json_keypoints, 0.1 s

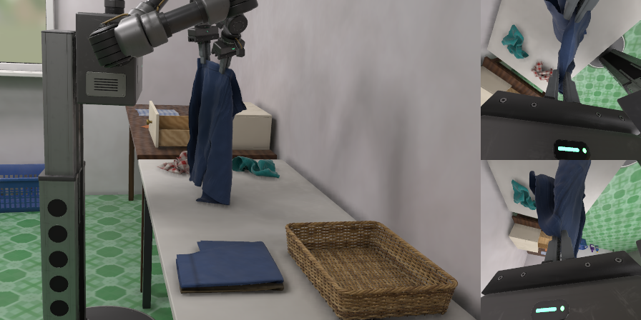R 424 145 492, -9 51 -85, -81 -53 -24, 4. L 361 223 516, 12 8 -99, -81 -57 -14, 10. Base. Camera 246 -1867 666, 12 96 -24, 99 -11 6
{"right": {"points": [434.7, 83.2, 593.9, 434.2, 151.4, 494.4, 414.5, 138.6, 488.6]}, "left": {"points": [346.6, 214.0, 635.2, 349.1, 214.8, 514.3, 373.4, 231.8, 518.6]}, "base": [0.0, 0.0, 0.000]}

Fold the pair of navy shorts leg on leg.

{"right": {"points": [444.5, 93.5, 592.8, 441.5, 165.2, 495.8, 423.6, 150.6, 488.6]}, "left": {"points": [347.4, 214.9, 636.3, 353.2, 220.8, 515.8, 373.3, 238.5, 520.7]}}
